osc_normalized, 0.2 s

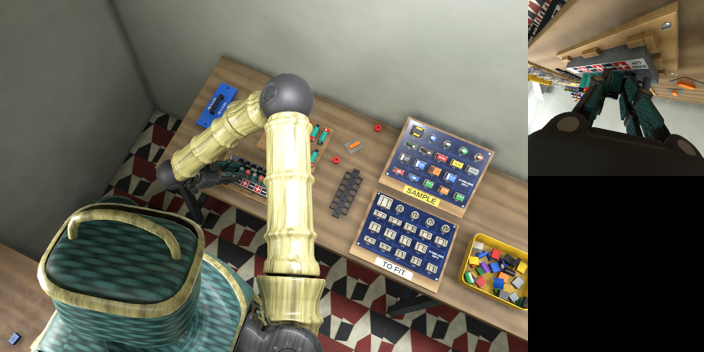R 537 88 873, 51 -62 -60, 77 63 0, 25. Base. Camera 64 -168 2269, 33 11 -94, 34 -94 1

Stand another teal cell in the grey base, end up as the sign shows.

[0.000, 0.000, 0.000, 0.000, 0.000, 0.000, 0.43, 0.000, 0.000, 0.000]
